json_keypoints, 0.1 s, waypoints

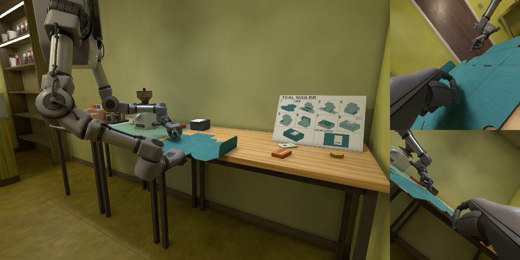R 398 -287 774, 49 45 -74, 55 51 67, 0, tips 33 78 95, 26 110 121, 5 40 64, -11 38 59, -27 36 54. L 471 79 782, 16 -39 -91, -35 84 -42, 0, tips 33 -78 94, 26 -110 121, 5 -40 64, -11 -37 59, -27 -36 54. Base. Camera 211 -1091 1110, 30 93 -21, 95 -32 -2
{"right": {"points": [339.1, -341.6, 862.9, 392.7, -292.4, 766.9, 403.6, -282.3, 780.3], "thumb": [32.8, 78.2, 94.5], "index": [26.4, 110.1, 121.5], "middle": [5.0, 40.2, 64.1], "ring": [-11.3, 37.8, 58.7], "little": [-26.8, 36.0, 54.5]}, "left": {"points": [452.1, 125.9, 891.3, 467.8, 87.4, 778.3, 474.7, 70.6, 786.7], "thumb": [32.9, -77.6, 94.5], "index": [26.5, -110.2, 121.4], "middle": [5.0, -40.3, 64.1], "ring": [-11.2, -37.3, 58.8], "little": [-26.8, -36.0, 54.5]}, "base": [0.0, 0.0, 0.000]}

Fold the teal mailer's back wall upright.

{"right": {"points": [327.7, -328.0, 858.3, 381.0, -279.4, 761.9, 392.0, -269.2, 775.2], "thumb": [33.6, 78.6, 95.3], "index": [26.1, 110.3, 121.4], "middle": [5.0, 39.8, 64.4], "ring": [-11.1, 37.9, 58.7], "little": [-26.5, 35.6, 55.1]}, "left": {"points": [441.6, 123.9, 890.1, 459.0, 86.1, 777.1, 466.6, 69.6, 785.5], "thumb": [33.1, -77.7, 94.9], "index": [26.4, -110.2, 121.5], "middle": [5.0, -40.4, 64.1], "ring": [-11.0, -37.1, 59.1], "little": [-26.5, -35.6, 55.1]}, "base": [-0.3, 0.5, 0.000]}
